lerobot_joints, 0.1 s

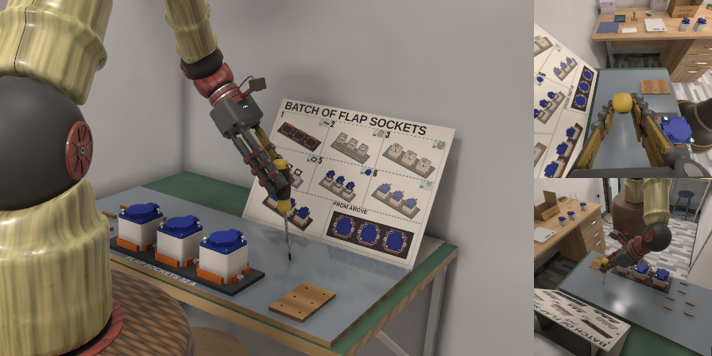R joints -26 40 22 70 -41 73 -45, 667 120 176, 4 -69 -73, -100 -5 0, 32. Torso joints 280. Camera -309 -507 559, 79 53 -31, 57 -82 5
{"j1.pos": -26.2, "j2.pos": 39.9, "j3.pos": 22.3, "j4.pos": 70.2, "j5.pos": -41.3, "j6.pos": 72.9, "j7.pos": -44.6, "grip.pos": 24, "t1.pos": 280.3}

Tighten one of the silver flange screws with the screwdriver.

{"j1.pos": -22.6, "j2.pos": 35.4, "j3.pos": 22.9, "j4.pos": 73.5, "j5.pos": -33.7, "j6.pos": 64.6, "j7.pos": -50.5, "grip.pos": 22, "t1.pos": 280.2}
